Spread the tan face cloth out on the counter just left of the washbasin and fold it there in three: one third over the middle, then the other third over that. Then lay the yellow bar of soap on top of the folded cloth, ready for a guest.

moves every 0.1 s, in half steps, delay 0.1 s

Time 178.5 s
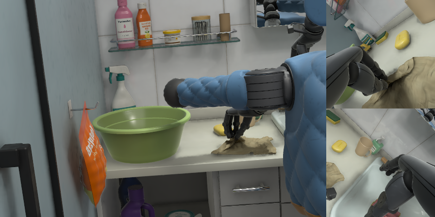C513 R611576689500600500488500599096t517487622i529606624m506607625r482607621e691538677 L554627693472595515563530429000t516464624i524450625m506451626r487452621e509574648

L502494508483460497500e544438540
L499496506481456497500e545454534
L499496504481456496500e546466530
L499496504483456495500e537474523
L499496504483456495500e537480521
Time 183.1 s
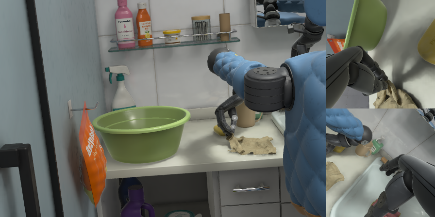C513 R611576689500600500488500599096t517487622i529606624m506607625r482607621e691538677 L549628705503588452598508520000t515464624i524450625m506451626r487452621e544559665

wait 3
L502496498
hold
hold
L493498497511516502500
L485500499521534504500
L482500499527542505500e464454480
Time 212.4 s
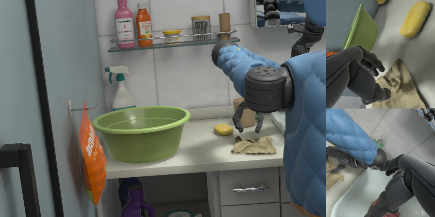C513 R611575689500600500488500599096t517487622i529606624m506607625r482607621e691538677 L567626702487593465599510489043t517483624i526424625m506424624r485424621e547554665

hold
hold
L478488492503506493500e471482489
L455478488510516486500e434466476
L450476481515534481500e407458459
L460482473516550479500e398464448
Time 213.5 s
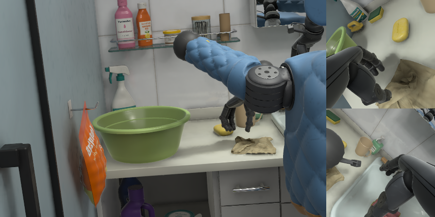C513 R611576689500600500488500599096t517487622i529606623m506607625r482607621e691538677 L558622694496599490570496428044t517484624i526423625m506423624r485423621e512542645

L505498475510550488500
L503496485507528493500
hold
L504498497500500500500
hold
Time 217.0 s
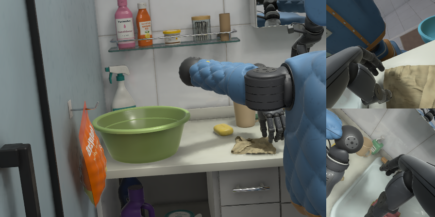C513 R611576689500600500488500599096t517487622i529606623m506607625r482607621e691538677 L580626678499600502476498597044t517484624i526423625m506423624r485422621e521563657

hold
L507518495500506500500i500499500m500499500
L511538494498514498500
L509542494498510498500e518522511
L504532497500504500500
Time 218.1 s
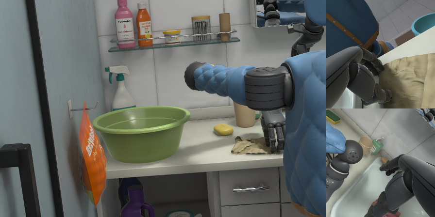C513 R611576689500600500488500599096t517487622i529606624m506607625r482607621e691538677 L582635678500600500483499599045t517484624i526423624m506422624r485422621e525568659

L498502502t500495500m500505500r500505500
L499502504t500495500i500505500m500505500r500505500
L499502504m500505500r500505500
L499502504t500496500m500505500r500505500
L499502504t500495500i500501500m500505500r500505500
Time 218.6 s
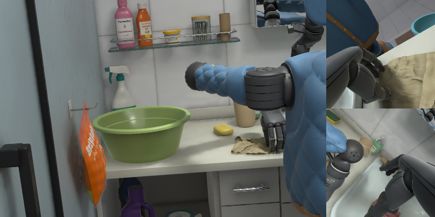C513 R611576689500600500488500599096t517487622i529606623m506607625r482607621e691538677 L582635679499600500483500598035t517479624i526424625m506431625r485431621e525568659

L499502504t500495500m500505500r500505500
L499502504t500495500m500505500r500505500
L499502504t500495500i500501500m500505500r500505500
L499502504t500495500i500501500m500505500r500505500
L499502504t500495500m500505500r500505500
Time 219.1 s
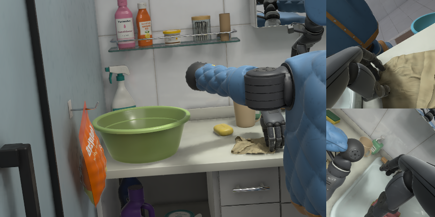C513 R611576689500600500488500599096t517487622i529606624m506607625r482607621e691538677 L581635680500600500483500598026t517473624i526422625m506438625r486439621e526568659

Lt500494500i500501500m500505500r500506500
L498502502t500494500i500501500m500506500r500506500
L499500504t500494500m500506500r501506500
Lt500493500m500506500r501506500
L500500500t500493499m500506499r500506500
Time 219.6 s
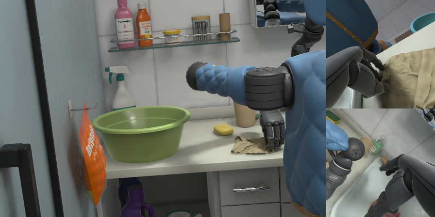C513 R611576689500600500488500599096t517487622i529606623m506607625r482607621e691538677 L581635682500600501483499598016t517466624i526421625m506447625r487448621e526568659

Lt500492499m500506499
Lt500492499
Lt501493498i500503500m500503499r499490499
Lt501485495i499508499m500506497r499491500
Lt502478492i499512498m500508496
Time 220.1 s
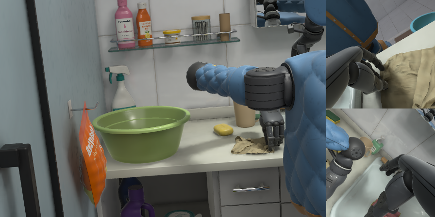C513 R611575689500600500488500599096t517487622i529606623m506607625r482607621e691537677 L581635682500600501483499598010t517463625i526423625m506449626r487448621e526568659

Lt502479492
L502498498i500506499m500510495
L502490498t501482493r500501500
L500482498
L499476504i500502500
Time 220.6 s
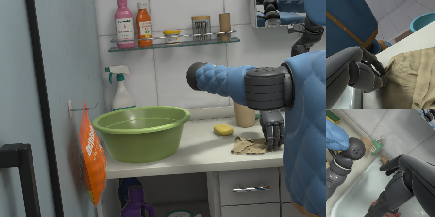C513 R611576689500600500488500599096t517487622i529606623m506607625r482607621e691537677 L581634682500600501483499598000t519453622i525434623m506448627r487444621e526567659

L499476506r500501500
hold
hold
L502498498r500501500
Li500502499
hold
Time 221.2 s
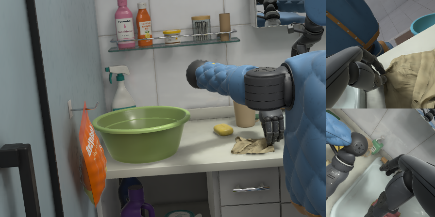C513 R611575689500600500488500599096t517487622i529606623m506607625r482607621e691537677 L581630683500600501483499598000t520452622i525435623m506448627r487446621e526566659

hold
L496496501501484494500
L489496504504464487500e457504476
L481498506504450481500e438506461
L479496506506444478500e429512450
L479496506506440477500e428516443
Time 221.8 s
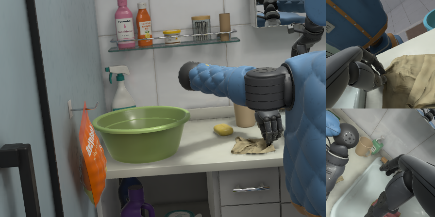C513 R611576689500600500488500599096t517487622i529606623m506607625r482607621e691538677 L578630685509599504456500590000t520452622i525435623m506448627r487446621e514568652

L479496506506440477500e431516438
L477496506508440480500e437514435
L474494505509438482500e439510428
L472492505509438484500e445506427
L470494504510438488500e451502426
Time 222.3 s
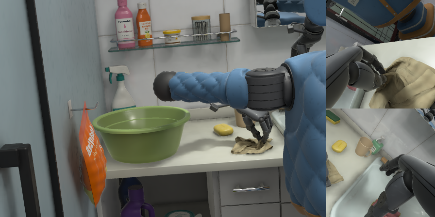C513 R611575689500600500488500599096t517487622i529606623m506607625r482607621e691538677 L572629687521595521414508551000t520451622i525435623m506448627r487446621e496570632

L468494504510438490500e457500425
L468492504512436490500i500502500e463496426
L470494504510436490500e471492434
L471492506510438490500e479484445
L478494504509446492500
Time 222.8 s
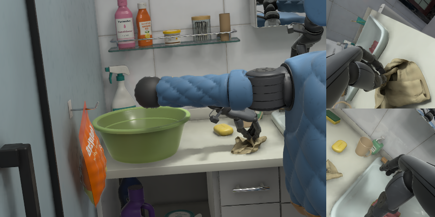C513 R611576689500600500488500599096t517487622i529606624m506607625r482607621e691538677 L563629690512591540401515495000t520451622i525435623m506448627r487446621e486568613

L488496500505458495500
L493498497504466497500
L493498497502468498500
L493502497502464498500e497532486
L492502500502458500500
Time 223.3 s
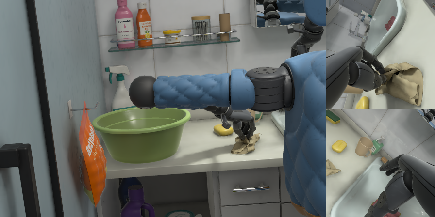C513 R611576689500600500488500599096t517487622i529606623m506607625r482607621e691538677 L559628690499589546410520460000t520451622i525434623m506448627r487446621e484570607

L491502498500456502500e502536500
L492502500500452500500
L492504500502450500500t499488495
L496498499502464500500
L500496498
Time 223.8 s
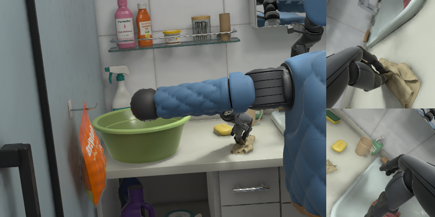C513 R611576689500600500488500599096t517487622i529606624m506607625r482607621e691538677 L555630690480589542436520426000t520450622i525434623m506448627r487446621e486577609

hold
hold
hold
hold
L498498490494512501500
L497496482488524500500
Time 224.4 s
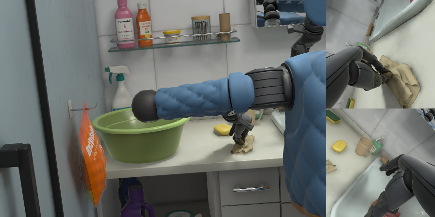C513 R611576689500600500488500599096t517487622i529606624m506607625r482607621e691538677 L555630689480589540434519427000t520450622i525434624m506448627r487446621e485576608

L494494479486528501500
L492496479484528501500
L492498481484530503500
L491498483486530503500
L491500483486528503500
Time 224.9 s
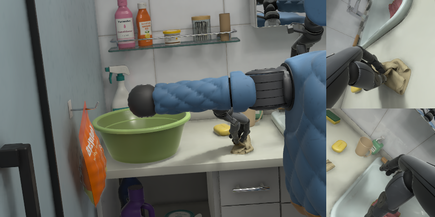C513 R611576689500600500488500599096t517487622i529606623m506607625r482607621e691538677 L552630684489594532417509446000t520450622i525434624m506448627r487446621e484571603

L493500485486526503500
L496498491492518502500
hold
hold
hold
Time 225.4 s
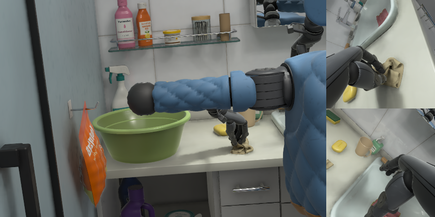C513 R611576689500600500488500599096t517487622i529606624m506607625r482607621e691538677 L551630682492596527410505456000t520450622i525434624m506448627r487446621e484571603

hold
L504498497
L506498497
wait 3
L504498499t499491495m500508495r500499500
L506500501t498503499i500502500m500500497r500495500
L509500502t497517502i500501501m500488500r499492500
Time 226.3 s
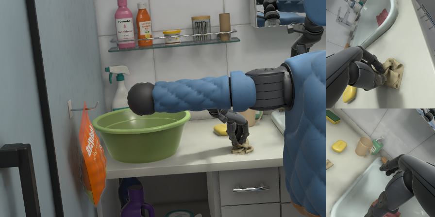C513 R611576689500600500488500599096t517487622i529606623m506607625r482607621e691538677 L552631682492596527410505456000t520450621i525434624m506448626r487446621e484571604

L510500500t496521503m500486500r499492499
L508498500t496522503m500488499r499493500
L508492500t499507501i500503501m500498499r500499500
L506476501t500505500i500498500m500497499r500496500
L502460502t500501500i500498500m500499500r500497500
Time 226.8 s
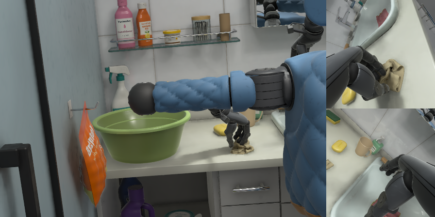C513 R611576689500600500488500599096t517487622i529606624m506607625r482607621e691538677 L553630683492596527410505456020t517472624i525436625m506435625r486436621e484571605

L501452516498506500500t500505500i501494500m500495500r499494500
L500452533498510498500
L499462539500512498500e509482535
L499474535500510498500e511488535
L500484520
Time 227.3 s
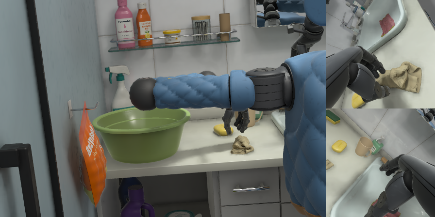C513 R611576689500600500488500599096t517487622i529606623m506607625r482607621e691538677 L553620690495596527407505463030t517476624i526430625m506430625r485430621e486567611

hold
hold
hold
L501498514500502500500t500501500i500499500m500499500r500498500
L497498535t500507500i501494500m500493500r499493500
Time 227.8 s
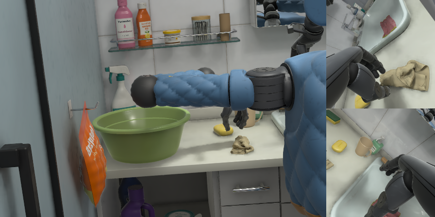C513 R611575689500600500488500599096t517487622i529606623m506607625r482607621e691538677 L553619693495596527407505464030t517477624i526429625m506430625r485430621e486567613

L493498560500504500500t500512500i501488500m500488500r499488500
L491496581500506500500t500516500i501484500m500484500r499486500
L491496593500506500500t500518500i502483500m500483500r499484500
L491496600500506502500r499488500e544504581
L489496602502506502500e550504580
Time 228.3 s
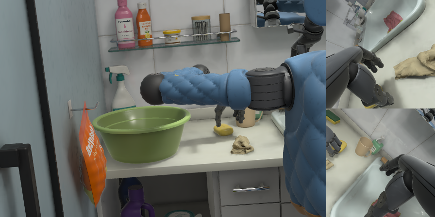C513 R611576689500600500488500599096t517487622i529606623m506607625r482607621e691538677 L550619715497597526405505469073t517498624i528408625m506408625r483409621e494569630

L489494600502506502500e558508580
L489496594500504500500r500499500e566512577
L490496583500504500500e571510574
L491498561
L495496538502500502500
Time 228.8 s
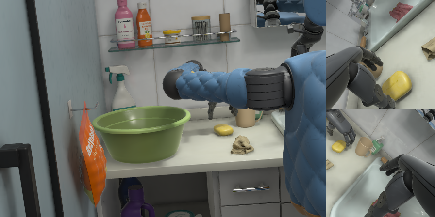C513 R611576689500600500488500599096t517487622i529606623m506607625r482607621e691537677 L548619739499597526404506474077t517501624i528407625m506406625r483406621e510571649

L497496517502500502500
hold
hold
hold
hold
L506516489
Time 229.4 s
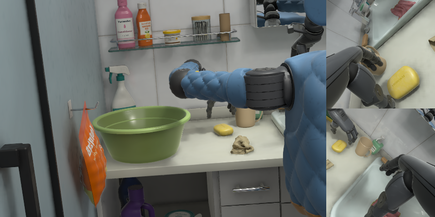C513 R611576689500600500488500599096t517487622i529606623m506607625r482607621e691537677 L547619742498596527404505474077t517501624i528407625m506406625r483406621e513571651

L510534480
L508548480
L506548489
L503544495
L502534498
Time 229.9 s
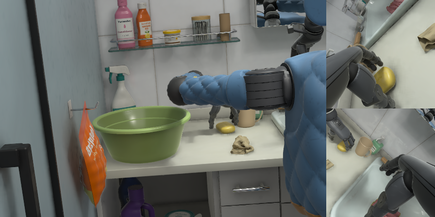C513 R611576689500600500488500599096t517487622i529606623m506607625r482607621e691537677 L548632739498596527404505474078t517501624i528407625m506406625r483406621e511577648

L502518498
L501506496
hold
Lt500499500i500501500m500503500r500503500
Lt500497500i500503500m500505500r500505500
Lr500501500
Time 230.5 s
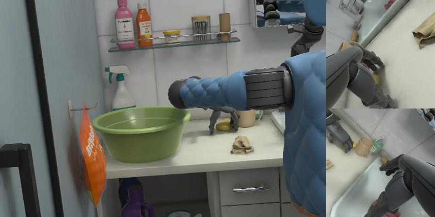C513 R611576689500600500488500599096t517487622i529606623m506607625r482607621e691537677 L548634738498596527404505474076t517500624i528407625m506408625r483407621e511579648

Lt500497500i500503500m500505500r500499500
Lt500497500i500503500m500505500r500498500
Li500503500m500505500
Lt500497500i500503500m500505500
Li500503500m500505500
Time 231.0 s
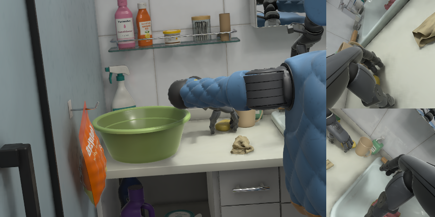C513 R611576689500600500488500599096t517487622i529606623m506607625r482607621e691537677 L548634739498596527404505474064t517495624i527413625m506416625r483407621e511579648

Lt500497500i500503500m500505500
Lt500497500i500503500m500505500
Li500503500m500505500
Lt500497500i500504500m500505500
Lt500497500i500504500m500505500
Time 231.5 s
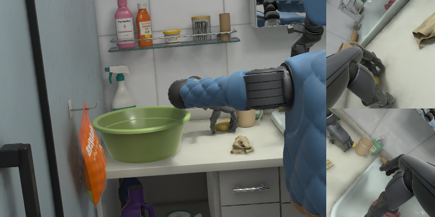C513 R611576689500600500488500599096t517487622i529606623m506607625r482607621e691537677 L548634739498596527404505474055t517492624i527417625m506424625r483407621e511579648

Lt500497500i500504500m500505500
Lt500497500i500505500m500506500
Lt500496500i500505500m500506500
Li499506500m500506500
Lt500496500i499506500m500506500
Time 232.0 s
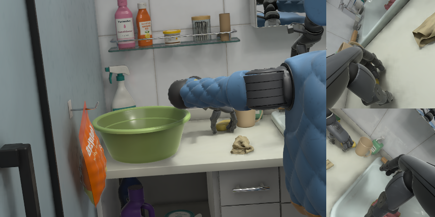C513 R611576689500600500488500599096t517487622i529606623m506607625r482607621e691537677 L548634739498596527404505474042t517487624i526424625m506432625r483407621e511579648

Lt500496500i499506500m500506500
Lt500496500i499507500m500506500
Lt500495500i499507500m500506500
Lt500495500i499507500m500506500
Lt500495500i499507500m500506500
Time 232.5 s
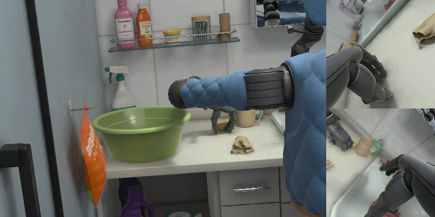C513 R611576689500600500488500599096t517487622i529606624m506607625r482607621e691537677 L548634739498596527404505474026t517481624i525435625m506442625r483407621e511579648

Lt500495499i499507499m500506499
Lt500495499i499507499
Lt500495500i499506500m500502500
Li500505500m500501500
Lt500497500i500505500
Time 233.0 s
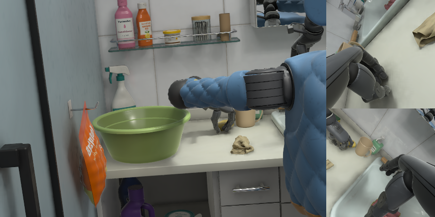C513 R611576689500600500488500599096t517487622i529606623m506607625r482607621e691537677 L548634739498596527404505474010t517473624i524445625m506448625r483407621e511579648

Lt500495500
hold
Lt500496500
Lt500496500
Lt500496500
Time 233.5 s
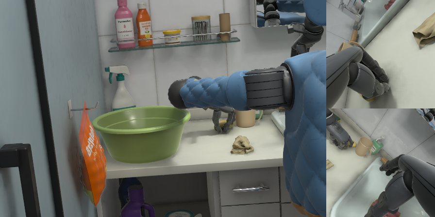C513 R611576689500600500488500599096t517487622i529606623m506607625r482607621e691537677 L548634739498596527404505474002t517468624i524449625m506449625r483407621e511579648

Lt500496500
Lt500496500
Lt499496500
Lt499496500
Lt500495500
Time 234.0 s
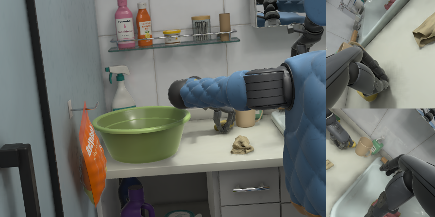C513 R611576689500600500488500599096t517487622i529606623m506607625r482607621e691537677 L548634739498596527404505474000t517462624i524449625m506449625r483407621e511579648

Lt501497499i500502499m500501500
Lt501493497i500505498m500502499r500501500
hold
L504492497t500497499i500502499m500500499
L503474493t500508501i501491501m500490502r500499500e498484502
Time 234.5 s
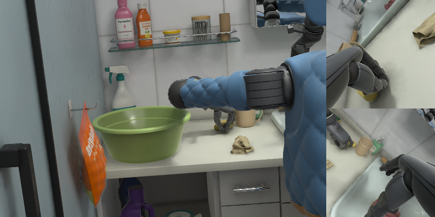C513 R611576689500600500488500599096t517487622i529606623m506607625r482607621e691537677 L548634739498596527404505474000t517459623i524449625m506450624r483408621e511578648

L502452491500498500500t500527502i502474503m500476503e491472496
L502440489500482498500t500538500i503465501m500460500r500498500e481468487
L502440491497464494500t500532499i503468499m500469499e475466478
L501454496496448491500i502481497e478466480
L502476500496438489500t500507499m500493499e482468483
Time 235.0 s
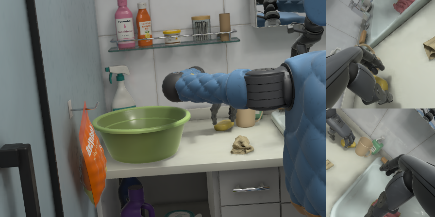C513 R611575689500600500488500599096t517487622i529606623m506607625r482607621e691538677 L548621737496597525410508457070t517497624i527411626m506410625r483406621e505569644

L502486502495436487500e490466490
L502490500495440487500
L500490502496442489500
L501492504496442489500e505492505
L503492507496442489500e508516511
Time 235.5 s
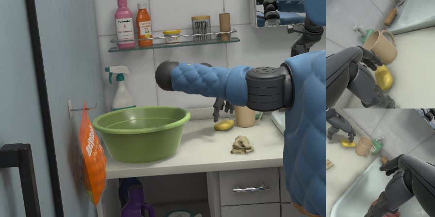C513 R611576689500600500488500599096t517487622i529606624m506607625r482607621e691537677 L548619738494598518449512415078t516501623i528406624m506406625r483406621e503561641

L504494509495436487500e514522518
L505494515497432486500e523512526
L506496521499432486500e533504534
L507496525500430488500
L508500529502430487500
